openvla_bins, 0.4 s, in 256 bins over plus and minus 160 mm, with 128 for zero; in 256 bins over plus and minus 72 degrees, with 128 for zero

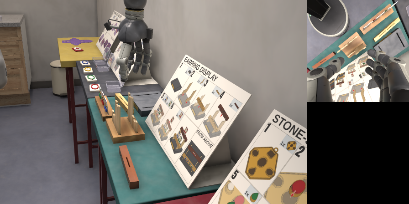R -75 -109 1054, -8 89 45, 38 -39 84, 64, tips 0 -52 176, 30 36 178, 0 36 178, -30 36 178. Base. Camera 1338, 4 -92 -38

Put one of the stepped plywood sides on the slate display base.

127 140 139 129 156 142 59 128 139 128 128 123 128 128 123 128 128 123 128 128 128 128
